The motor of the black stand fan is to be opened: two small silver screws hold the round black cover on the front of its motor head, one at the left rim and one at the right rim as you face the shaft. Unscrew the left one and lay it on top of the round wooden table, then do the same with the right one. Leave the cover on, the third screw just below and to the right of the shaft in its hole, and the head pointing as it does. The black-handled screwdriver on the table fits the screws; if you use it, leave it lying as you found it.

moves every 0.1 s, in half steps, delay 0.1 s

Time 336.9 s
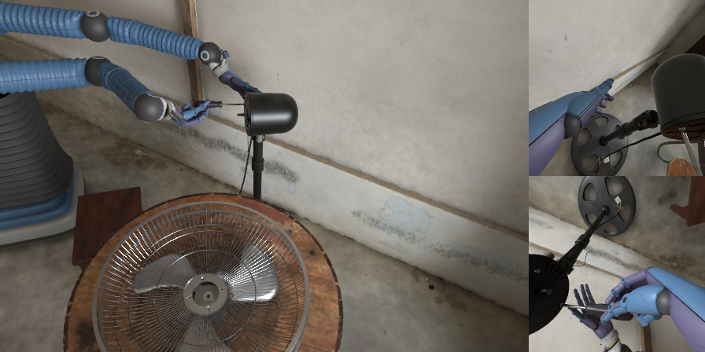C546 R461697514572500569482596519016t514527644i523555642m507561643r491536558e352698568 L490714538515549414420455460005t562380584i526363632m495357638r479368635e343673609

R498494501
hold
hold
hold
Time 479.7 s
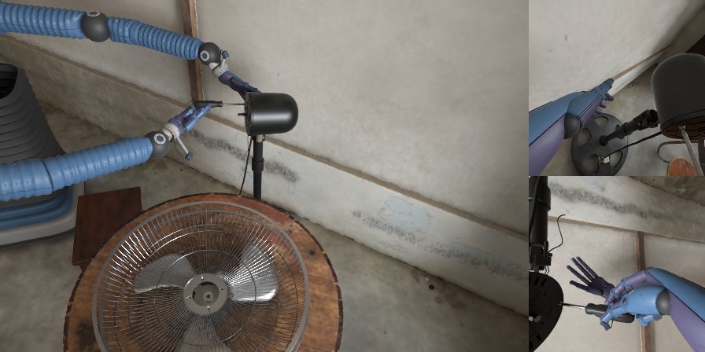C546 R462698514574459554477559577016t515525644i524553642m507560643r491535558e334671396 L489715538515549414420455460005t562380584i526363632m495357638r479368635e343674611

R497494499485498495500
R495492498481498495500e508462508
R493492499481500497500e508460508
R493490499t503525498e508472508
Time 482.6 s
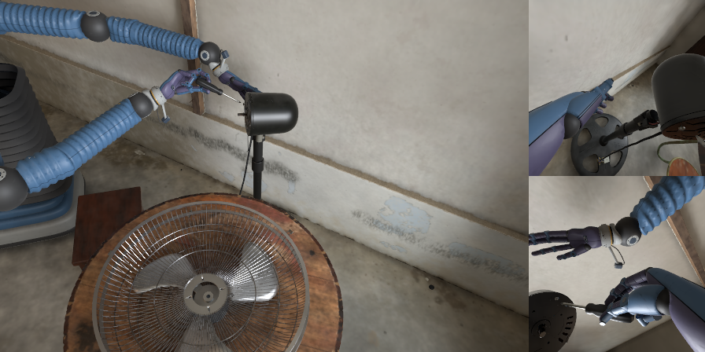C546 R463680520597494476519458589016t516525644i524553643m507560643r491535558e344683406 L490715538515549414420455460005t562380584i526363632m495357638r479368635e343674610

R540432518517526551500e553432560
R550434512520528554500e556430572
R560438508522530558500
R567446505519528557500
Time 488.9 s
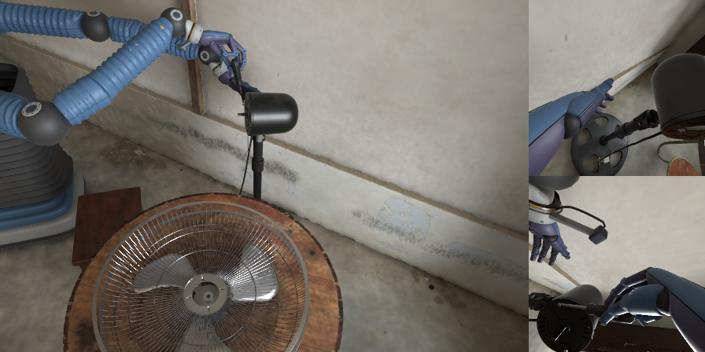C546 R487666523554570453579479558016t514525644i524553642m506560642r491535558e366657439 L490715538515549414420455460005t562380584i526363632m495357638r479368635e343674611

hold
hold
hold
hold
R496496502
hold
hold
R496494502
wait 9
R496496502
hold
hold
R496494502
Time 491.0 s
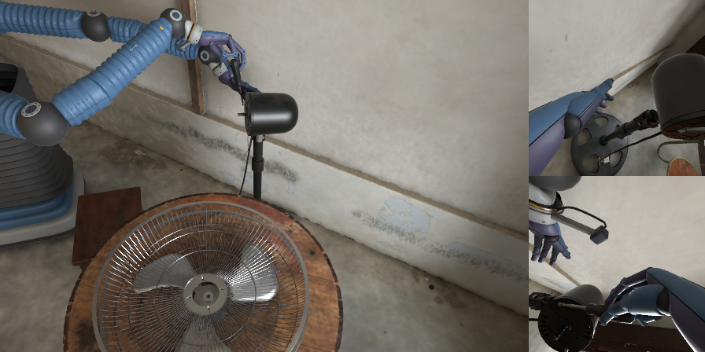C546 R486667523554570453579478558016t514525644i524553642m506560642r491535558e366657439 L490715538515549414420455460005t562380584i526363632m495357638r479368635e343674611

hold
Rt500525498i498491496m500483492
hold
hold
hold
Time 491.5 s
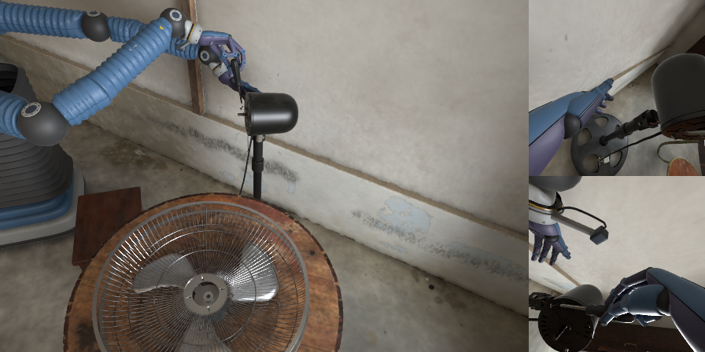C546 R486667523554570453579479558016t513526644i523553642m506560643r491535558e366657439 L490715538515549414420455460005t562380584i526363632m495357638r479368635e343674611

hold
hold
hold
hold
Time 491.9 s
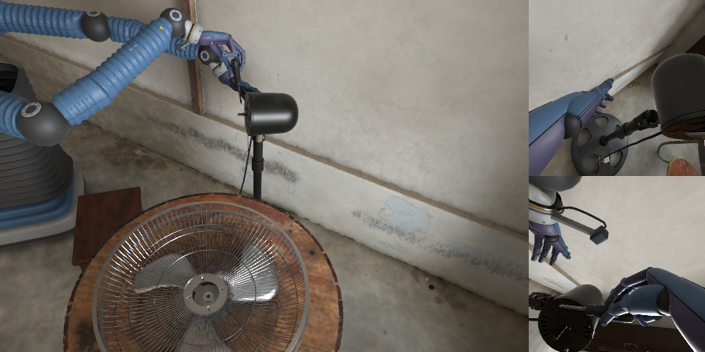C546 R486667523554570453579479558016t513526644i523553642m506560643r491535558e366657439 L490715538515549414420455460005t562380584i526363632m495357638r479368635e343674611

hold
hold
Rt502525498
hold
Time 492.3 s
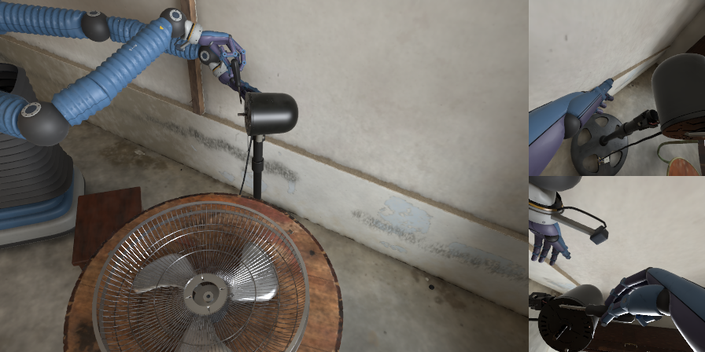C546 R486667523554570453579479558016t513526644i523553642m506560643r491535558e366657439 L490715538515549414420455460005t562380584i526363632m495357638r479368635e343674611

hold
hold
hold
hold
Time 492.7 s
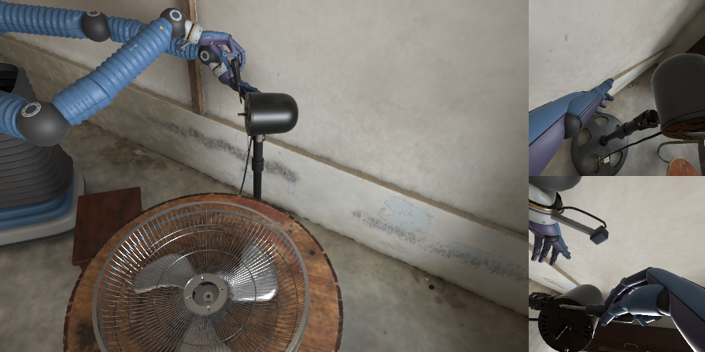C546 R486667523554570453579479558016t513526644i523553642m506560643r491535558e366657439 L490715538515549414420455460005t562380584i526363632m495357638r479368635e343674611

R478486489504504500500t503525498
R458478476509510501500
R432472457514516498500e476500452
R419476445521522498500
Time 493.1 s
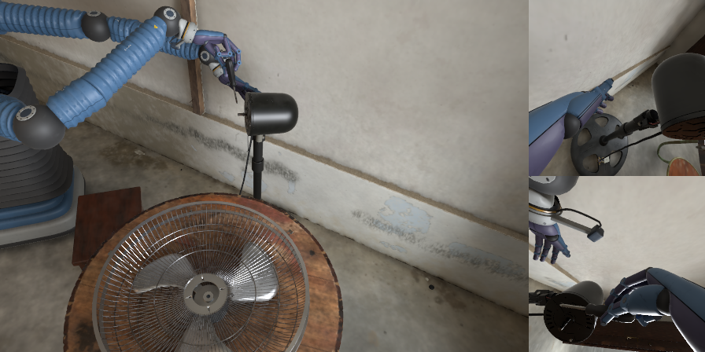C546 R480664520551572454581476553016t514526644i523553642m506560643r491535558e364657436 L490715538515549414420455460005t562380584i526363632m495357638r479368635e343674611

R420494427530532499500
R430516419536540498500
R433530415539544495500e457534431
R434532413540544492500e452532431
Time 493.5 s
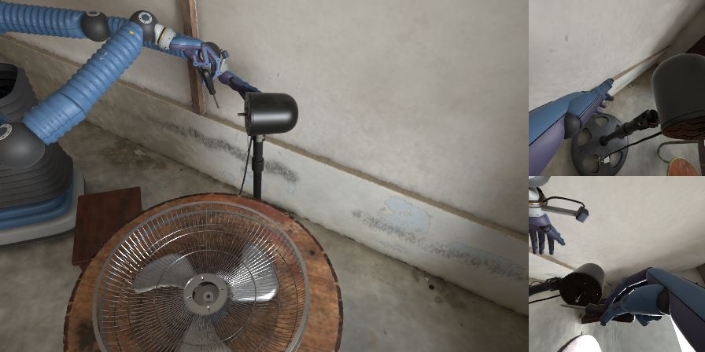C546 R464666504543581460590465525016t514525644i523553642m506560643r491535558e356660421 L489715538515549414420455460005t562380584i526363632m495357638r479368635e343674611

R433532411542544491500e448536431
R433534411541544490500e444534432
R434534413539544488500e440528434
R431534412540544486500e434526434
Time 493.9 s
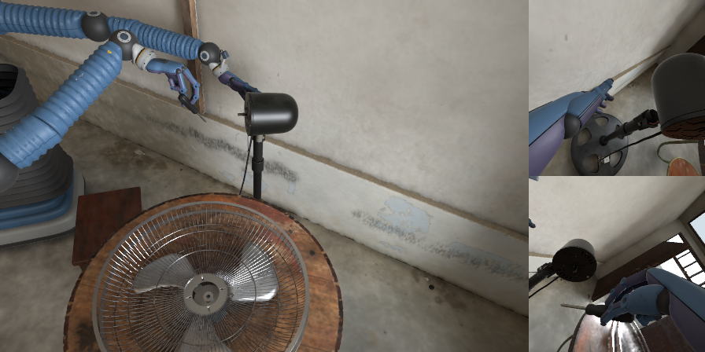C546 R450674486539588473588456485016t514525644i523553642m506560643r491535558e344666405 L489715538515549414420455460005t562380584i526363632m495357638r479368635e343674611

R429534412539544484500e427522433
R429536412538544482500e424518436
R431536412538544482500e420516438
R433540411537542480500e415510440
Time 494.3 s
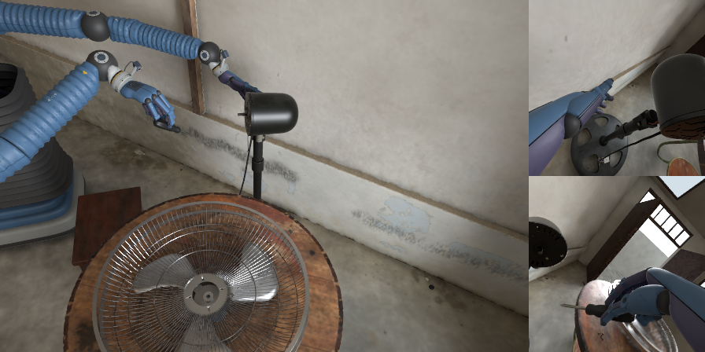C546 R436682468544589485571456446016t514525644i523553642m506560643r491535558e328670391 L489714538515549414420455460005t562380584i526363632m495357638r479368635e343674611

R436542412538544478500
R444548413538544476500
R461564416537544474500
R479574418537544474500
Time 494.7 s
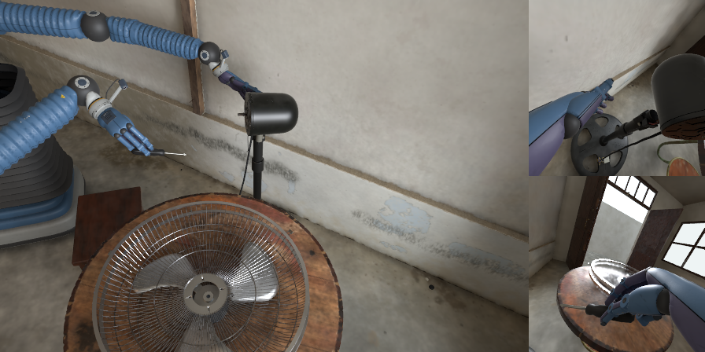C546 R424693450556583494542465416016t514526644i523553642m506560643r491535558e309671379 L489714538515549414420455460005t562380584i526363632m495357638r479368635e343674611

R489580420536544472500
R489580420535544470500
R489582420533542469500
R490578424531540470500
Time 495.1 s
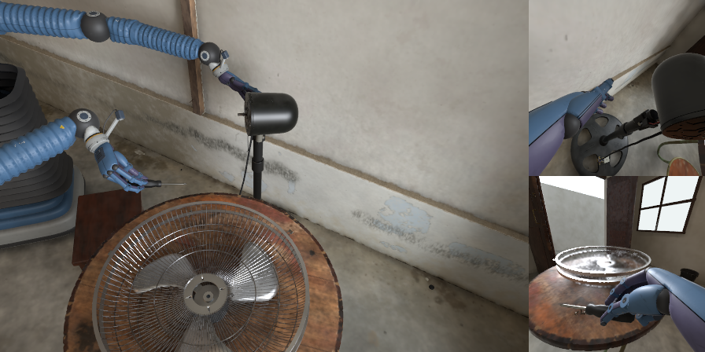C546 R422710433571570494507484402016t514526644i523553642m506560643r491535558e298671373 L489715538515549414420455460005t562380584i526363632m495357638r479368635e343674611

R498574432523532477500t503526499i498492497m499482491
R506566446515520485500
R509552459508510492500
R507534475
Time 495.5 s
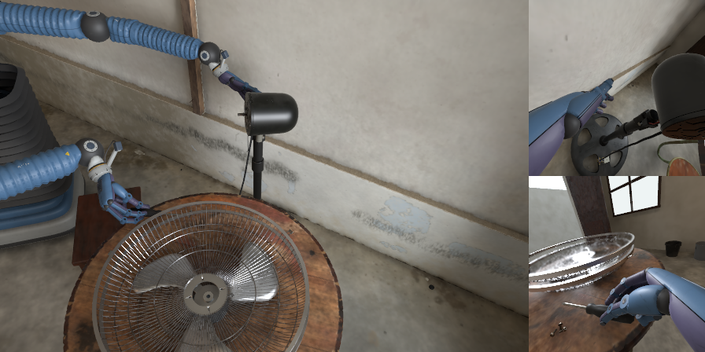C546 R423726419579560489487500401016t515526645i523553642m506560643r491535558e293671371 L489715538515549414420455460005t562380584i526363632m495357638r479368635e343674611

R504514490500502500500
hold
hold
hold
hold
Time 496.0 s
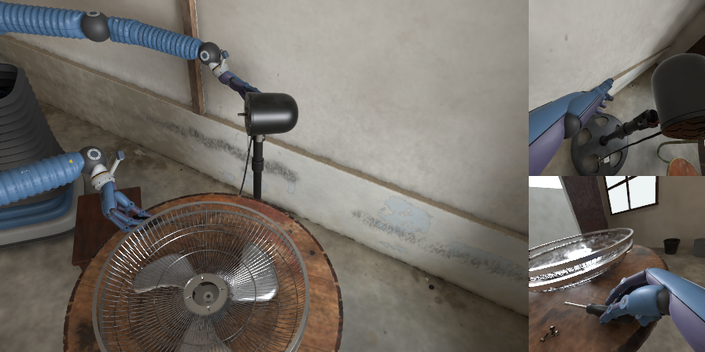C546 R424729416579560488485500401016t515526645i523553642m506560642r491535558e294671371 L489715538515549414420455460005t562380584i526363632m495357638r479368635e343674611

hold
hold
R499494503
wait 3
R500496500500498500500
R502500499500496500500
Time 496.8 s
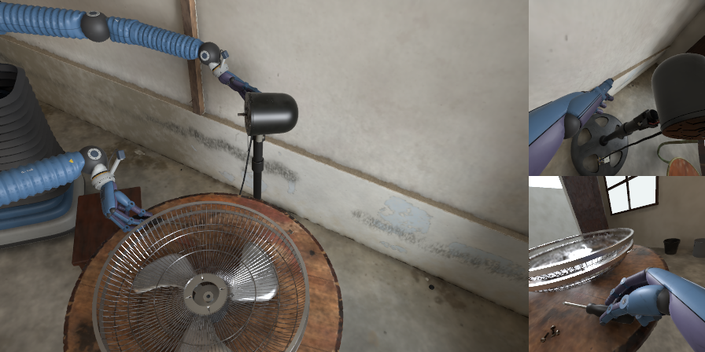C546 R424729416579560488485500401016t515526645i523553642m506560642r491535558e294671372 L489715538515549414420455460005t562380584i526363632m495357638r479368635e343674611

R503502501500496500500
R504502498500494500500
R503500501
R498500501
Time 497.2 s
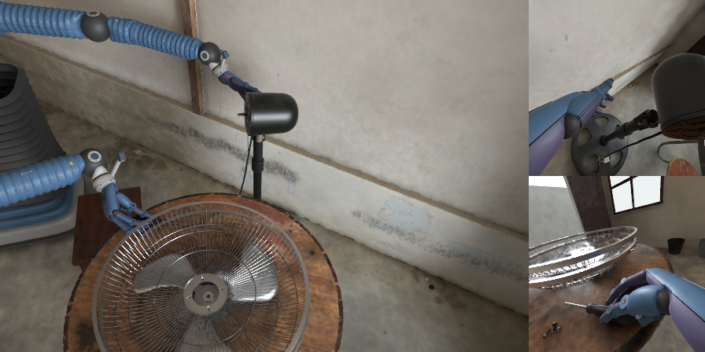C546 R426731416580560491489500401016t515526645i523553642m506560642r491535558e293671371 L489715538515549414420455460005t562380584i526363632m495357638r479368635e343674611

R499502503
R498502501t501526497m500483492
R498502501
R498494501 L493496503
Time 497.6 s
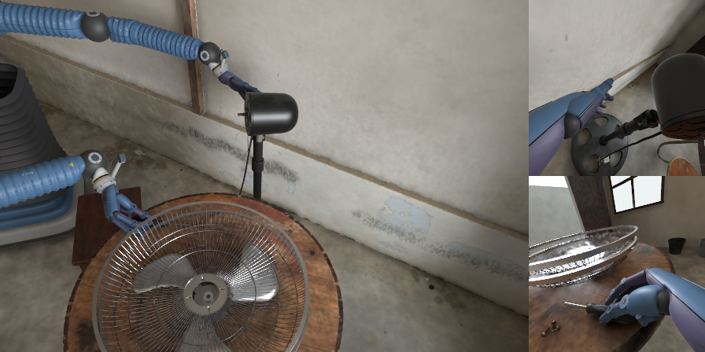C546 R426732416580560492489500401016t515525645i523553642m507559642r491535558e293671371 L489715538515549414420455460005t562380584i526363632m495357638r479368635e343674611

hold
hold
hold
hold
hold
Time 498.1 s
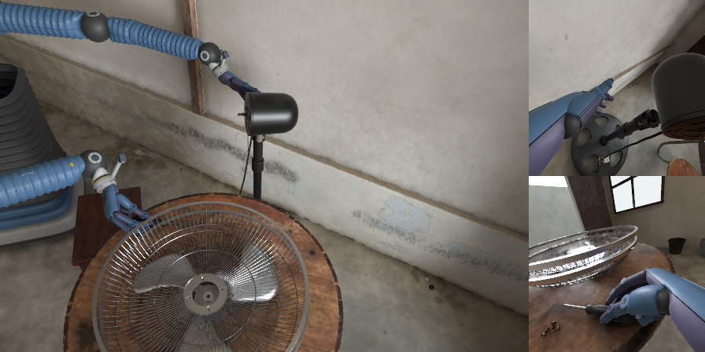C546 R426732416580560492489500401016t514525645i523553642m507560643r491535558e293671371 L489715538515549414420455460005t562380584i526363632m495357638r479368635e343674611

Rt502519499i499495498m499487494
Rt500506500i500498499m500495498
Rt500499500i500501500m500501500
hold
Ri500501500
Rt500499500i500501500m500500499
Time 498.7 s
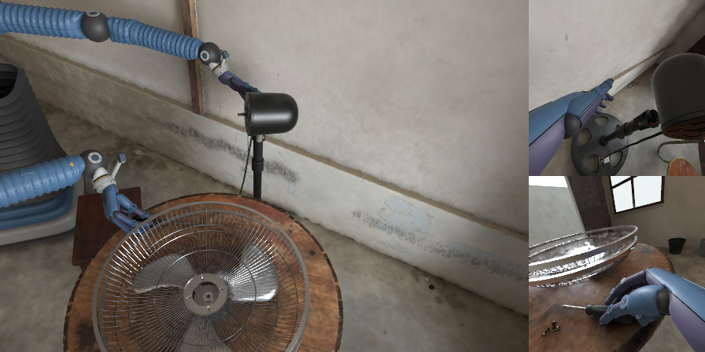C546 R426732416580560492489500401020t514523645i523554643m507562643r491535558e293671371 L489715538515549414420455460005t562380584i526363632m495357638r479368635e343674611

Rt500497500i500503500m500502499
Rt500492500i500510500m500506499r500498503
Rt500488500i500514500m499510500r500497507
Rt501489499i500513500r500496508
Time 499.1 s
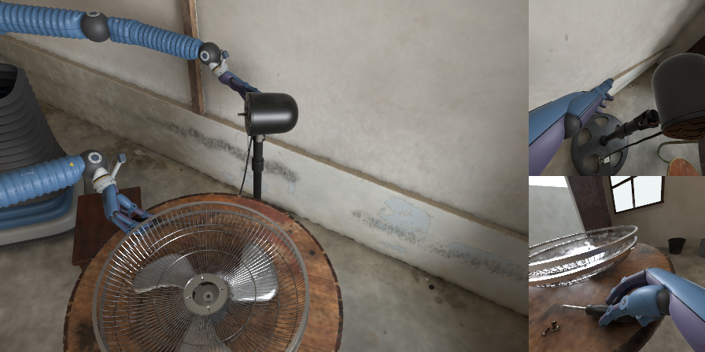C546 R426732416580560492489500401026t514520645i523558642m507564642r491535559e293671371 L489715538515549414420455460005t562380584i526363632m495357638r479368635e343674611

Rt501495499m499504500r500499507
Rr500499505
Rt500501500r500500504
hold
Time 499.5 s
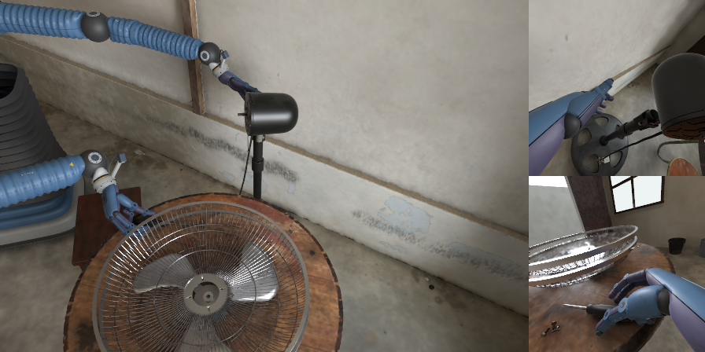C546 R426732416580560492489500401045t515511644i523571643m506572642r491532568e293671371 L489715538515549414420455460005t562380584i526363632m495357638r479368635e343674611

hold
hold
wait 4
R497478503
R496460506
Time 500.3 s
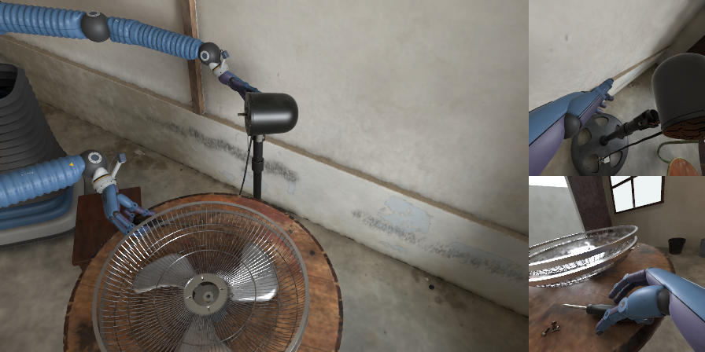C546 R426731416579560492489500401045t515511644i523571643m506572642r491531570e293671371 L489715538515549414420455460005t562380584i526363632m495357638r479368635e343674611

R496442510
R496434510
R495444509
R496458506
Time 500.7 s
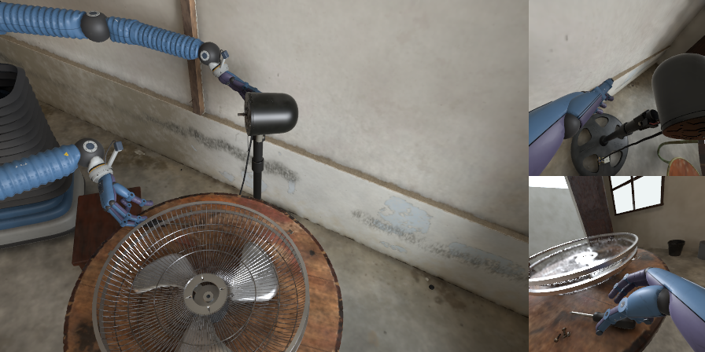C546 R425720418579560492489500401045t515511644i523571643m506572642r491531570e292670371 L489715538515549414420455460005t562380584i526363632m495357638r479368635e343674611

R498476505
hold
hold
hold
R499494520498492505500t500502500i500498500m500498500
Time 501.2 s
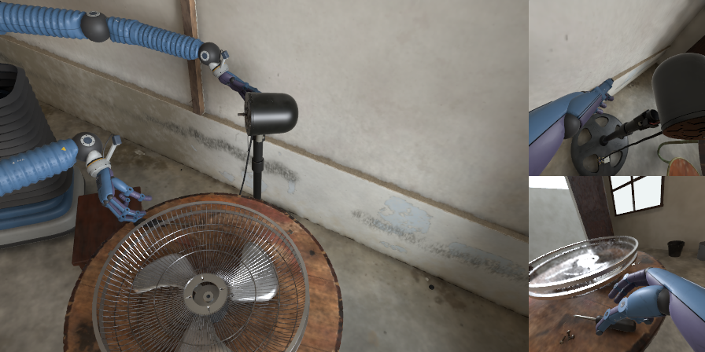C546 R425717419579560492489500401045t515511644i523571643m506572642r491531570e292670371 L489715538515549414420455460005t562380584i526363632m495357638r479368635e343674611

R500492541495482515500t500505500i500494500m500495500
R501490565493472525500t500509500i500491500m500491500
R502490579489466531500t500510500i500489500m500490500
R504490589487462531500t500505500i500494500m500495500
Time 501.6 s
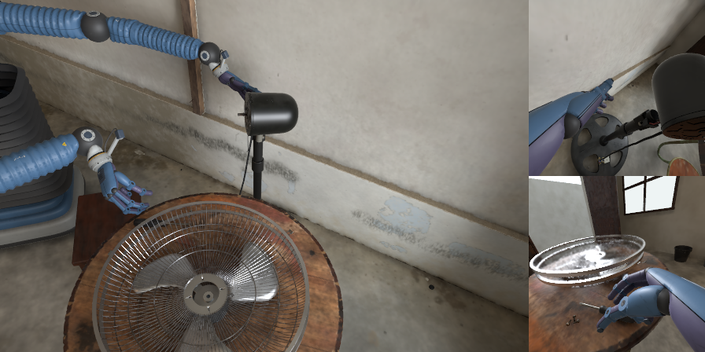C546 R425717427574568499501497400035t515517644i523566643m506567642r491531570e294670372 L489715538515549414420455460005t562380584i526363632m495357638r479368635e343674611

R505490591486460529500t500505500i500495500m500495500
R505490591487458527500i500498499m500498499
R505490591487458527500t500512500i499494498m500494498r500500498
R506494593485456526500t500502500i500499500m500498500r500500501e555512527
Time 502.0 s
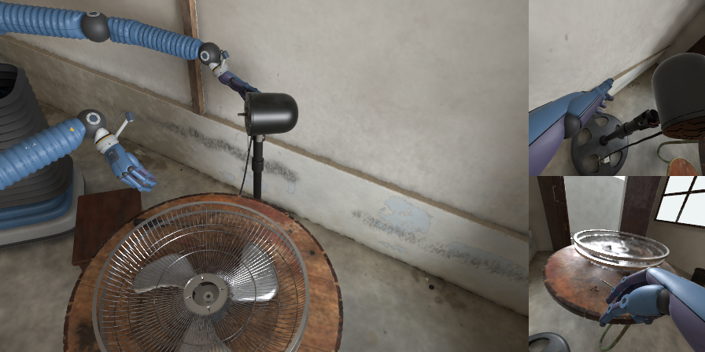C546 R426716446555583510531491405019t515524644i524558642m506559642r491531570e303674375 L489715538515549414420455460005t562380584i526363632m495357638r479368635e343674611

R508500592484456524500t500506500i500497499m500497499r500500499
R512514588483456522500t500496500i501502501m500501501r500500501
R518534586482456520500
R524554583482456518500m500501501
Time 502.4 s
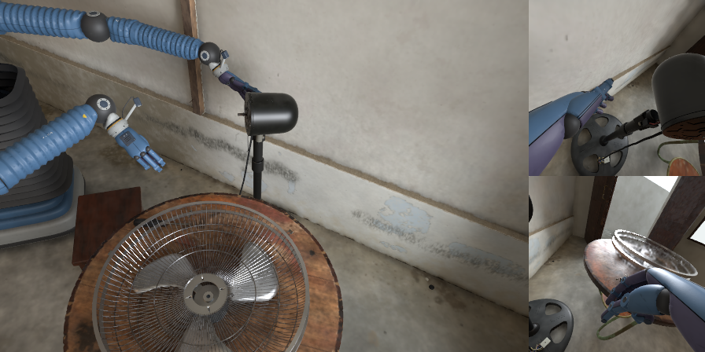C546 R427718466535593514561489421011t515530645i523555641m506556641r491531570e315676382 L489715538515549414420455460005t562380584i526363632m495357638r479368635e343674611

R527566582482454518500
R529570581481454517500
R527570582480454515500
R525572583481454512500e560530555
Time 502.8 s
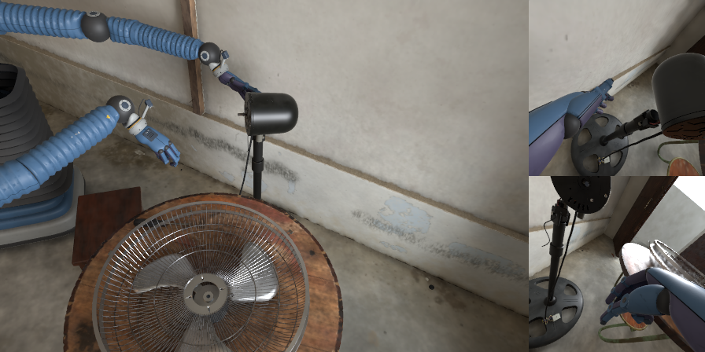C546 R432733483517598509584490447015t515527645i524557642m506557642r491531570e328683391 L490715538515549414420455460005t562380584i526363632m495357638r479368635e343674611

R525570583480456510500e559528558
R525564576482460508500e554528558
R521556567483464507500
R514544550487472505500 L492494501
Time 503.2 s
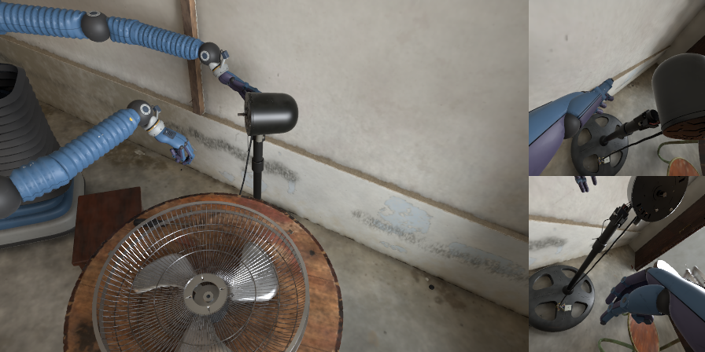C546 R437748499507600498597493478015t515527645i524557642m506557642r491531570e340689403 L490715538515549414420455460005t562380584i526363632m495357638r479368635e343674611

R508528536490480502500
R503512518496490500500
hold
R498496501500500500500 L492494501
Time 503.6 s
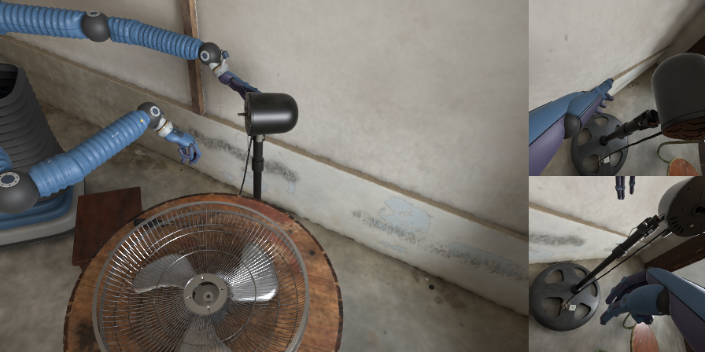C546 R440756507504600492600495494015t515527645i524557642m506557642r491531570e345692409 L490715538515549414420455460005t562380584i526363632m495357638r479368635e343674611

hold
hold
hold
L492494501
R499494498
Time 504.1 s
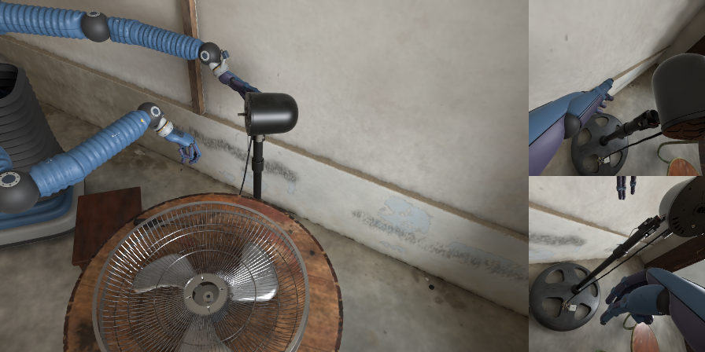C546 R440756507504600492600495494015t515527645i524557642m506557642r491531570e345692410 L490715538515549414420455460005t562380584i526363632m495357638r479368635e343674611

hold
R497496499
hold
hold
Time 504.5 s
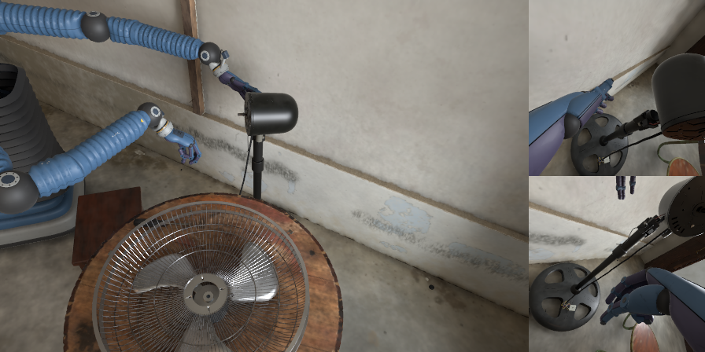C546 R440756506504600492600495494015t515527645i524557642m506557642r491531570e345692409 L490715538515549414420455460005t562380584i526363632m495357638r479368635e343674610

hold
R498502501e502520504 L492502501e499520477
R498518501e498560505 L492520501e502548484
R496540502e494602507 L493544503499500503500e507580495
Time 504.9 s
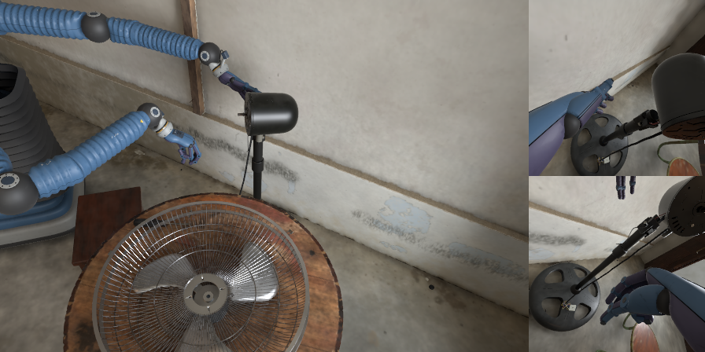C546 R440757506504600492600495494015t515527645i524557642m506557642r491531570e345693409 L489715538515549414420455460005t562380584i526363632m495357638r479368635e343675611

R498554501499500503500e494624507 L494558502e510600502
R498558501e493630509 L496560502e510604502
R498548501e491618510 L496548500e508596499
R496538502e495602509 L494536500e508584494
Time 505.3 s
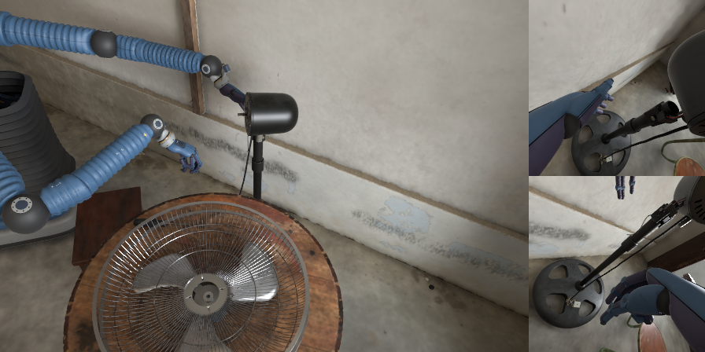C546 R440770506503600491600497494015t515527645i524557642m506557642r491531570e343716410 L490730538514549414421454460005t562380584i526363632m495357638r479368635e345694615

R498534501e498590510 L494532500e508578494
R500534500e499588509 L496532502e510574494
R498536501e500592511 L496532502e510576492
R498532501e498592512 L496528502e510578492
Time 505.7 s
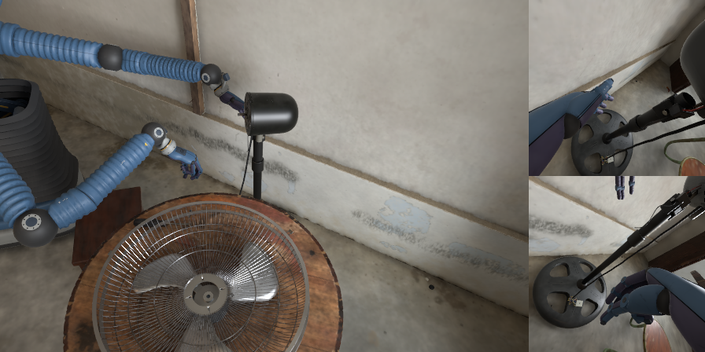C546 R439779506503600491600497494015t515527645i524557642m506557642r491531570e342735411 L489739538514549414421454460005t562380584i526363632m495357638r479368635e346712618

R501528502e498598516 L496526500e509580485
R501520502499500498500e499602520 L496516500499500498500e509578481
Re501596523 L497502499e511570478
R501490502501500497500e498570522 L498484501e506540474
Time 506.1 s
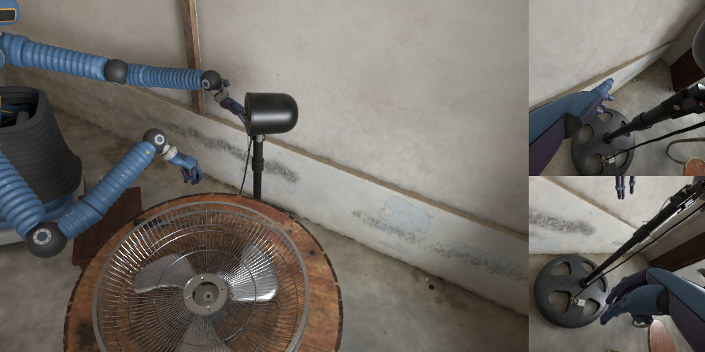C546 R439786506503600491600496494015t515527645i524557642m506557642r491531570e342755414 L489745538515549414421454460005t562380584i526363632m495357638r479368635e348730619

Re497534514 L496482500499500498500e501510476
L495484498
R496500500
hold
